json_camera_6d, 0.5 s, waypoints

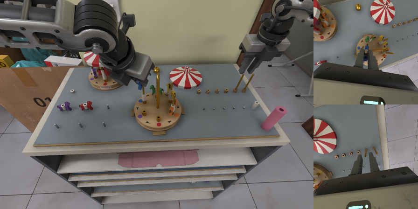R 310 -120 530, -1 53 85, 100 -3 3, 20. L -45 -67 436, 23 25 94, 88 35 -31, 12. Base. Head -2 48. Camera 432, 0 -67 -74
{"right": {"position": [0.310, -0.120, 0.530], "rotation": [-0.044, -0.847, 0.531, 0.999, -0.033, 0.030], "gripper": 0.020}, "left": {"position": [-0.045, -0.067, 0.436], "rotation": [0.403, -0.904, 0.142, 0.885, 0.346, -0.312], "gripper": 0.012}, "base": [0.000, 0.000, 0.000], "head": [-0.027, 0.838]}

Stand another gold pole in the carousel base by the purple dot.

{"right": {"position": [0.308, -0.109, 0.541], "rotation": [-0.044, -0.847, 0.530, 0.999, -0.033, 0.030], "gripper": 0.020}, "left": {"position": [-0.046, -0.076, 0.448], "rotation": [0.402, -0.904, 0.143, 0.886, 0.345, -0.310], "gripper": 0.000}, "base": [0.000, 0.000, 0.000], "head": [-0.029, 0.838]}
